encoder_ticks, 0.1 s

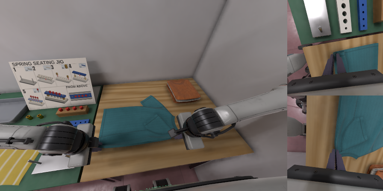R joints 98 53 -125 141 -123 69 5, 320 -203 786, 21 0 -98, 98 0 21, 3. L joints 92 51 -118 141 57 -74 7, 317 185 786, 21 0 -98, 98 0 21, 12. Torso joints 312. Base. Head -7 46. Camera 150 -10 1283, 69 -8 -72, -12 -99 0
3168,2652,623,3656,650,2837,2107,3,3094,2628,705,3656,2694,1209,2124,12,312,0,0,2048,1969,2570

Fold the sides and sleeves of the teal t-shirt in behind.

3166,2651,623,3662,647,2840,2113,26,3093,2630,704,3661,2691,1207,2128,26,312,0,0,2048,1970,2569
